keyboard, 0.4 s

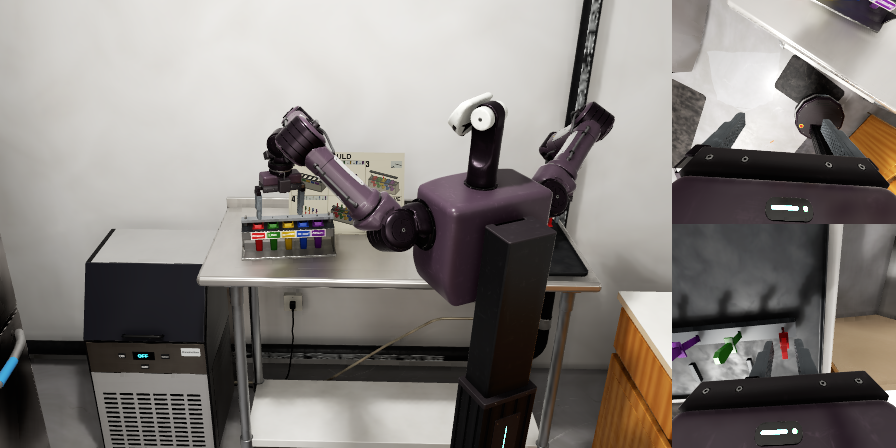R 734 951 2081, 0 100 0, 100 0 -4, 30. L -159 778 1743, -5 100 0, 92 5 38, 110. Base. Camera 1067, 0 42 91, 100 0 0

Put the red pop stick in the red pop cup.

R> x27
